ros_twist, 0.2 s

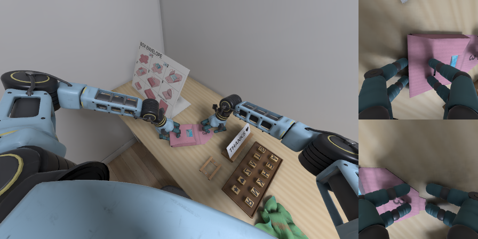R 495 -37 -5, -7 17 -98, 40 -90 -18, 22, tips 19 -19 109, 19 19 108, -19 19 108, -19 -19 109. L 391 148 26, 14 -31 -94, 40 -85 34, 34, tips 18 25 130, 19 -25 131, -19 -25 131, -19 25 130. Base. Camera 122 23 586, 54 18 -82, 31 -95 0

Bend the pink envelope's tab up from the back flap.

right_twist: {linear: {x: -0.010, y: 0.027, z: -0.001}, angular: {x: -0.07, y: -0.02, z: 0.00}}
right_gripper: {position: 0.022}
right_thumb: {thumb_x: 0.000, thumb_y: 0.000, thumb_z: 0.000}
right_index: {index_x: 0.000, index_y: 0.000, index_z: 0.000}
right_middle: {middle_x: 0.000, middle_y: 0.000, middle_z: 0.000}
right_ring: {ring_x: 0.000, ring_y: 0.000, ring_z: 0.000}
left_twist: {linear: {x: 0.012, y: -0.024, z: 0.004}, angular: {x: 0.00, y: 0.00, z: -0.04}}
left_gripper: {position: 0.034}
left_thumb: {thumb_x: 0.000, thumb_y: 0.000, thumb_z: 0.000}
left_index: {index_x: 0.000, index_y: 0.000, index_z: 0.000}
left_middle: {middle_x: 0.000, middle_y: 0.000, middle_z: 0.000}
left_ring: {ring_x: 0.000, ring_y: -0.001, ring_z: 0.006}
cmd_vel: {linear: {x: 0.000, y: 0.000}, angular: {z: 0.00}}
